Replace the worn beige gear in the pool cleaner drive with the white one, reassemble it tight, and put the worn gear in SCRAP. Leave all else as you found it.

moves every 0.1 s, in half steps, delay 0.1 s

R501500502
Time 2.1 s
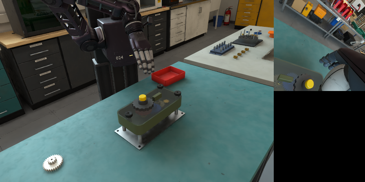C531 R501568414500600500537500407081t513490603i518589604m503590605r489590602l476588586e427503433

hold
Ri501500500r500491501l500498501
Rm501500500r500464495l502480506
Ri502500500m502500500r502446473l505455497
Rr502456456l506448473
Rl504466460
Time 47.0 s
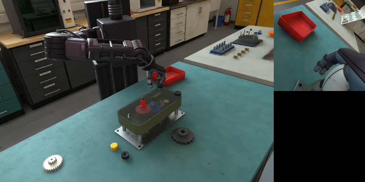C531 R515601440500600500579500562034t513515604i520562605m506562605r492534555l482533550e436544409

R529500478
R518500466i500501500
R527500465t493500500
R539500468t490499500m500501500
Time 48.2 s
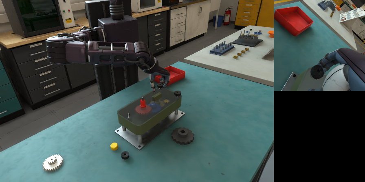C531 R513600432500600500579500562040t512515604i520567606m505570606r492534555l482533550e430548408

R484502537i501492499m501493499e497486502
R535500554i501499500m500489499e550476502
R562500545i500502501
R551500511m500499500
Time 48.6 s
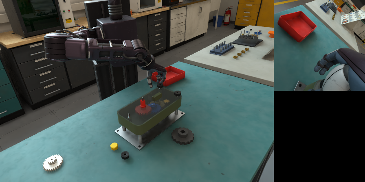C531 R515600440500600500578500562034t512515604i521562605m505562605r492534555l482533550e436544409

R527500476
R520498465t499501500m500502500
R528500466t494501500
R539500468
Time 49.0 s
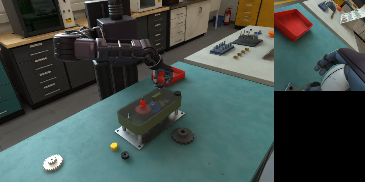C531 R519600436499600501579500562041t524510605i520563606m505563605r492534555l482533550e439547408

R519500460t486506500
R471500447t488512499e459510497
R440500459t496506500
R449498496t501501500
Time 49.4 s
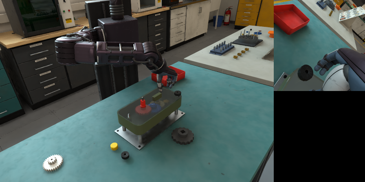C531 R517601426500600500579500562034t509516604i520563606m505564605r492534555l482533550e434549408

R474498530t504499500
R479500544i501496499
R470500538i501492499
R462500529i500491499
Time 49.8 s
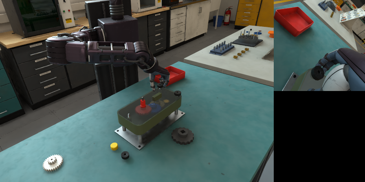C531 R511600433500600500579500562039t513515604i520564605m505571606r492534555l482533550e430548408

R487500533m501493499
R537500550i500499500m500491499e550476502
R565500545i500502500m500495499
R553500510m500499500
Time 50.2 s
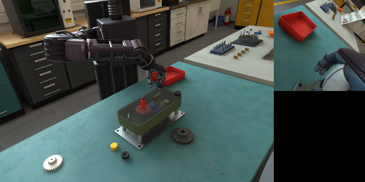C531 R515600440500600500578500562034t513515604i520562605m505562605r492534555l482533550e436545409

R526500477m500501500
R518500466
R526500467t494500500
R540500470t490503500
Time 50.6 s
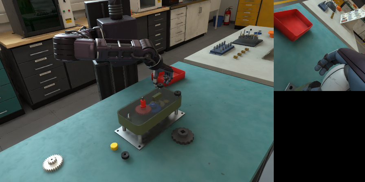C531 R521600434500600500579500562042t514508605i520563605m506563605r492534555l482533550e439547408

R519500468t492508499
R466500453t496507499e459510497
R436498459t501502500
R448498495
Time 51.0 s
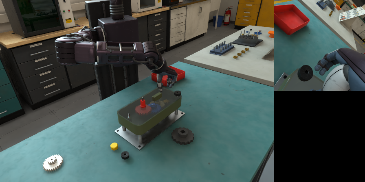C531 R517600427500600500579500562035t509516604i520564605m506563605r492534555l482533550e434549408

R475498527t503499500
R481500542t502499500
R487500538i501491500
R510500525i501490500
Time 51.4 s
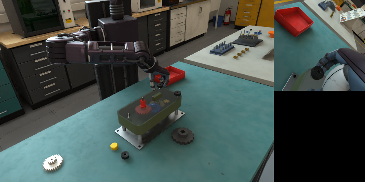C531 R513600433500600500579500562038t513515604i520564605m505567606r492534555l482533550e431548408

R525500512i500495500m500495499
R523500506i501500500m500496499
Rt500504500i500495500m500495500
R502496503
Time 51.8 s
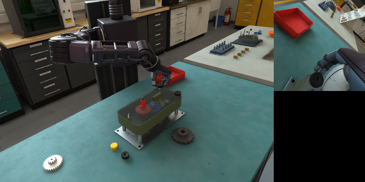C531 R516600433500600500579500562031t513516604i520560605m505561605r492534555l482533550e435548408

Rt500504500m500496500
Rt500504500i500495500m500495500
Ri500495500m500495500
Rt500503500i500495500m500496500
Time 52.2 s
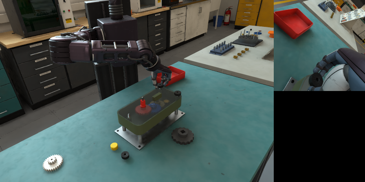C531 R516600433500600500579500562023t513520604i520555606m505556605r492534555l482533550e435548408

Rt500501500i500499500m500495500
Ri499498500m500499500
Rt500506499i499496499m500498499l500500499
Rt501511498i499494498m500496498r500500497l500500498
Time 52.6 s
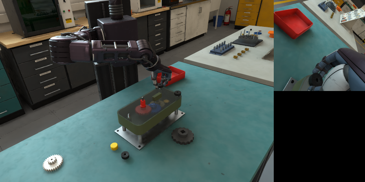C531 R516600433500600500579500562021t513521604i520553606m505555605r492534555l482533550e435548408

R501498502t500508498i499495498m500497498l501500498
R501494502t500509498i499494498m500496498l501500498
R501492502r500500498l501500498
R501492502r500500498
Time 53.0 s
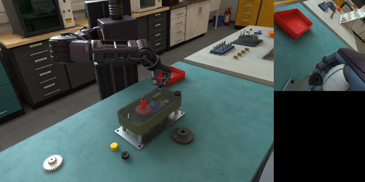C531 R516599433500600500579500562020t512521604i520553605m506554605r492534552l483533547e435547408

Rt501509498r500500498l500500498e501492502
hold
Rr500500498l500500498
hold
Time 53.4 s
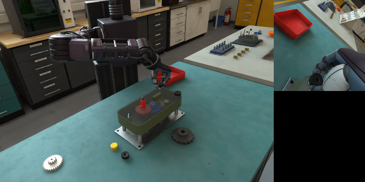C531 R516598433500600500579500562020t512521604i520553605m506554605r492534549l482533545e435546408

hold
R501490502m499496499r499501499l500501499
R501482504500502500500
R505480518500510500500
R510488536500520500500t501508498i499495499r500501499l500501499
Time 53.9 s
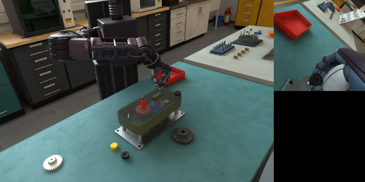C531 R516596434500600500579500561019t512521604i520553605m505554605r491534548l482534544e434545409

R517516556498532501500
R520544569497540499500e546426524
R520564571499540498500t501509498r500501500e569426530
R514576566500534500500e570484513
